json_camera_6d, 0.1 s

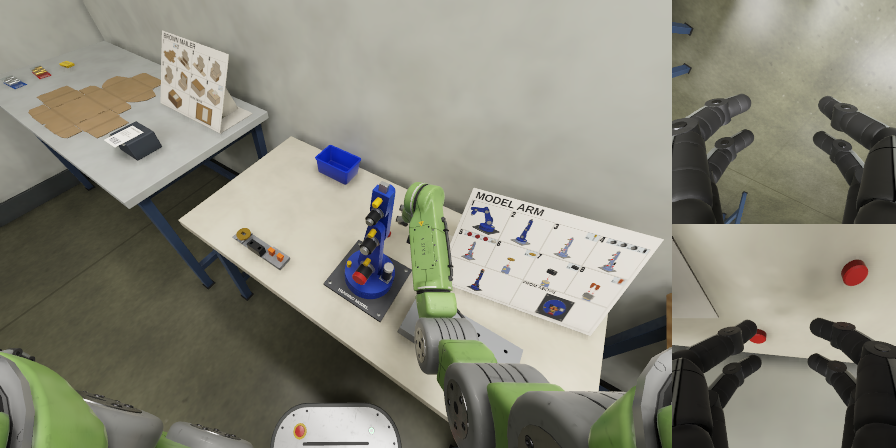R 256 -9 896, 21 18 96, -92 -29 25, 45, tips 18 -31 146, 18 31 147, -18 31 147, -18 -30 147. L -604 306 515, 1 62 79, 1 79 -62, 58, tips 18 37 146, 18 -37 147, -18 -37 147, -18 37 147. Base. Head 0 52. Camera 798, 0 -61 -79
{"right": {"position": [0.256, -0.009, 0.896], "rotation": [-0.322, 0.941, -0.105, -0.924, -0.289, 0.251], "gripper": 0.045, "thumb": [0.018, -0.031, 0.146], "index": [0.018, 0.031, 0.147], "middle": [-0.018, 0.031, 0.147], "ring": [-0.018, -0.030, 0.147]}, "left": {"position": [-0.604, 0.306, 0.515], "rotation": [1.000, -0.010, 0.001, 0.008, 0.788, -0.616], "gripper": 0.058, "thumb": [0.018, 0.037, 0.146], "index": [0.018, -0.037, 0.147], "middle": [-0.018, -0.037, 0.147], "ring": [-0.018, 0.037, 0.147]}, "base": [0.000, 0.000, 0.000], "head": [-0.006, 0.909]}

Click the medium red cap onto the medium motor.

{"right": {"position": [0.254, -0.005, 0.904], "rotation": [-0.342, 0.935, -0.091, -0.918, -0.311, 0.247], "gripper": 0.045, "thumb": [0.018, -0.031, 0.146], "index": [0.018, 0.031, 0.147], "middle": [-0.018, 0.030, 0.146], "ring": [-0.018, -0.030, 0.147]}, "left": {"position": [-0.604, 0.306, 0.515], "rotation": [1.000, -0.009, 0.001, 0.008, 0.788, -0.616], "gripper": 0.058, "thumb": [0.018, 0.037, 0.146], "index": [0.018, -0.037, 0.147], "middle": [-0.018, -0.037, 0.147], "ring": [-0.018, 0.037, 0.147]}, "base": [0.000, 0.000, 0.000], "head": [-0.006, 0.909]}
